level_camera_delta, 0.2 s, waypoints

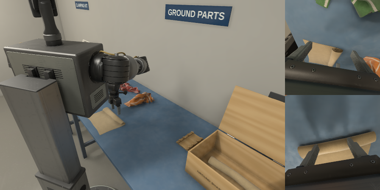R -211 749 1088, 0 100 0, 61 0 -79, 80. L -397 718 1219, 26 91 -33, 79 0 62, 110. Base. Camera 803, -1 49 87, 100 1 0

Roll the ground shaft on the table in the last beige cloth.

R500500500 L500500500 B500500500
